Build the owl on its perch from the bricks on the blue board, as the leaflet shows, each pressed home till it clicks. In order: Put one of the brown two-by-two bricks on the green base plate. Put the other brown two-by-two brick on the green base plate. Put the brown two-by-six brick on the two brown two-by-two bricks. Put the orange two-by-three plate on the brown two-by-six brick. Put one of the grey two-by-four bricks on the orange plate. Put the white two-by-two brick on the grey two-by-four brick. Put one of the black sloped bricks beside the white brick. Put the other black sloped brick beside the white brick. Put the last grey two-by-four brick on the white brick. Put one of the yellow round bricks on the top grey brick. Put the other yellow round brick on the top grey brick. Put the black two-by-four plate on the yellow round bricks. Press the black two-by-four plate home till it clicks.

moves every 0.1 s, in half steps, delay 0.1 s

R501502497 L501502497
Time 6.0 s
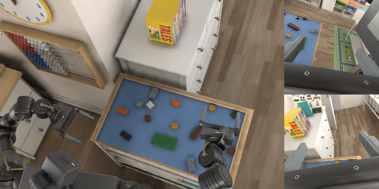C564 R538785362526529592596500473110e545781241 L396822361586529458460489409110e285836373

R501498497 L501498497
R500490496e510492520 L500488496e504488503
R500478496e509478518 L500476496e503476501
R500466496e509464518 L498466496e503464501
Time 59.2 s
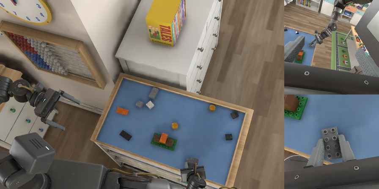C564 R506897337493577563599500511031e542793275 L396774361586528458460489409110e285789373

R479458522501472502500
R474468529501466502500
R471478528500464500500
R471484528500464500500
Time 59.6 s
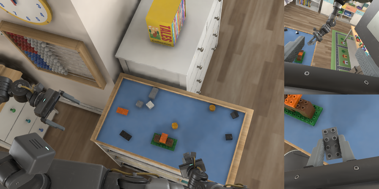C564 R502889342481577561595500530031e546785276 L396774361586528458460489409110e285789373

R473486527500464500500
R474486529500464500500
R473488527500464500500
R473490527501464502500
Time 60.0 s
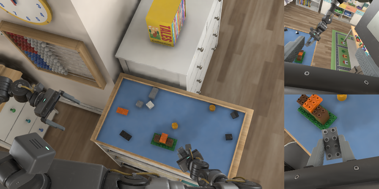C564 R496885348466577554584499554031e548782280 L396774360586528458460489409110e285789373

R473492527499464503500
R473496527498464501500
R473498527500464500500
R475500526500464500500
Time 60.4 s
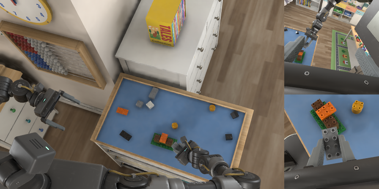C564 R491884354453577543568500574031e547782287 L396774361586528458460489409110e285789373

R473500527500464500500e487508563
R475500526500466500500
R477500525500466500500
R480502519500472500500
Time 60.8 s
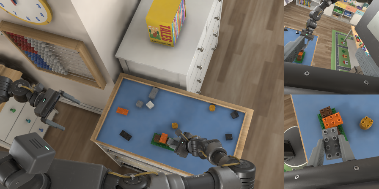C564 R485884360443576530547500588031e545784297 L396774361586528458460489409110e285789373

R487502513499478498500
R494502505
R496500502500496500500
hold
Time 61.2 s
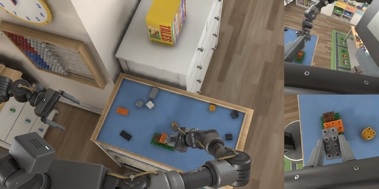C564 R483884363440577522535500594031e543785305 L396774361586528458460489409110e285789373

hold
R487502502
R472504507
R463504512
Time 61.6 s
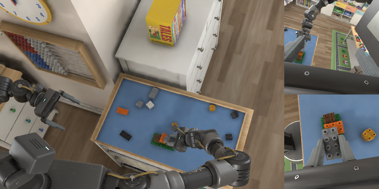C564 R481884364440577522535500594031e543785305 L396774360586528458460489409110e285789373

R462504513
R465504511
R469504509
R482506505
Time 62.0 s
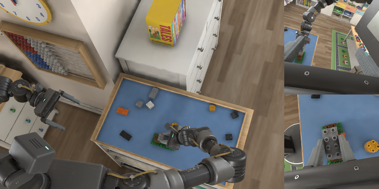C564 R473884367440577522535500594031e540789309 L396774361586528458460489409110e285789373

R493508499
R501510497
R501508497
R501508497
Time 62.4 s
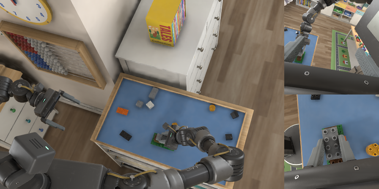C564 R472886367440577522535500594031e539790310 L396774361586528458460489409110e285789373

R498508496
R499512498
R499514498499500498500
R499518498
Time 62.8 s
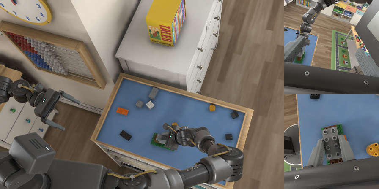C564 R472887367440577522535500594031e539790310 L396774360586528458460489409110e285789373

R499520498
R499518498499500498500
hold
hold
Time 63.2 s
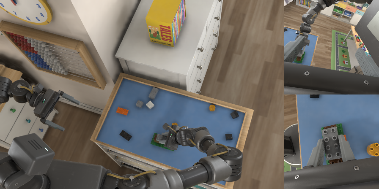C564 R472887367440577522535500594031e538791311 L395774360586528458460489409110e285789373

R500510496
R500504496500500500515
R501502497
hold
hold
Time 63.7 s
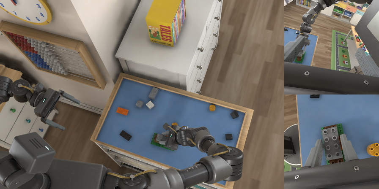C564 R472887367440577522535501594044e538791310 L396774361586528458460489409110e285789373

R498500496
hold
hold
hold
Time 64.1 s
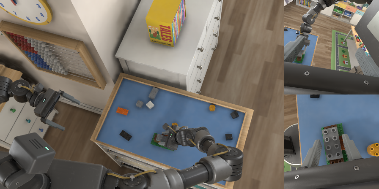C564 R472887367440577522535500594046e538791310 L396774360586528458460489409110e285789373

R500480500
R498458505500502500500
R491448531501510502500
R479454560501518502500
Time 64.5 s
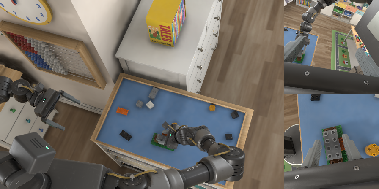C564 R472883368440577522536500593046e540788310 L396774361586528458460489409110e285789373

R471476584501524502500
R467502595503528501500
R470522596503528501500
R471532593501528502500
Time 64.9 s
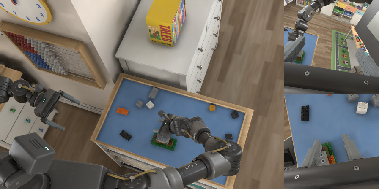C564 R467878384444576532550500587046e536790316 L396774360586528458460489409110e285789373

R470536591501528502500
R472538590503528501500
R472538590503528501500
R475538584503526501500
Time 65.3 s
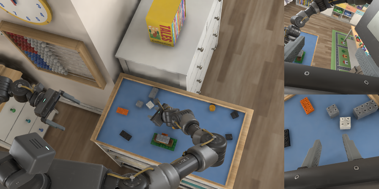C564 R460886406451575545568501574046e521801329 L396774360586529458460489409110e285789373

R478532572503522501500
R485524550502518499500
R491512527
R498504505502504499500
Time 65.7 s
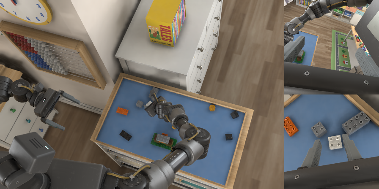C564 R456891419457574551577501564046e511805335 L396774361586528458460489409110e285789373

hold
hold
hold
hold
